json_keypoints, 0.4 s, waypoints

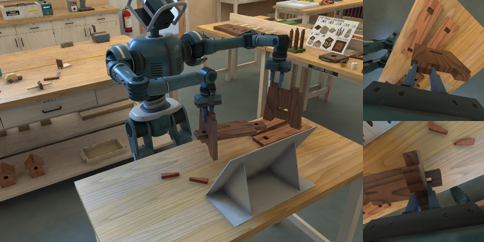R 414 29 1051, 0 -1 -100, -28 -96 1, 20. L 442 428 1128, 2 -6 -100, 95 30 0, 32. Base. Camera 1431 -741 1726, -75 46 -47, 55 84 -4
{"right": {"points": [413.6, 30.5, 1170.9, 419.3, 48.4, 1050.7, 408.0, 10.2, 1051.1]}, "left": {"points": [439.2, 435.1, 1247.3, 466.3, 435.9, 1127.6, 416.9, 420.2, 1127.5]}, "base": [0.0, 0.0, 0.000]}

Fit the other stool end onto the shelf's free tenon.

{"right": {"points": [412.2, 29.5, 1174.0, 415.8, 39.6, 1054.1, 410.1, 20.2, 1053.9]}, "left": {"points": [437.7, 435.2, 1249.0, 462.8, 435.4, 1129.4, 419.1, 421.5, 1129.0]}, "base": [16.3, -50.4, 0.096]}
